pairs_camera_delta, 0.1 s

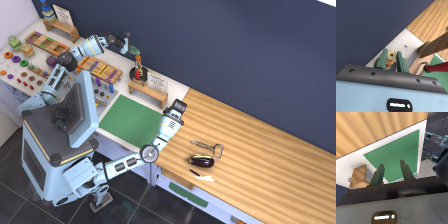R -26 54 1609, -42 41 81, -52 62 -58, 44. L -212 -411 1763, 73 29 62, 7 87 -49, 25. Base. Camera 1612, 5 -49 -87

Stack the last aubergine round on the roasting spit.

R: position x=+0 y=+0 z=+0 | L: position x=-1 y=+10 z=+18 rotation rx=-0.1 ry=-0.3 rz=+0.2 grip=-5 | base forward=+0 left=+0 turn_left=+0.0
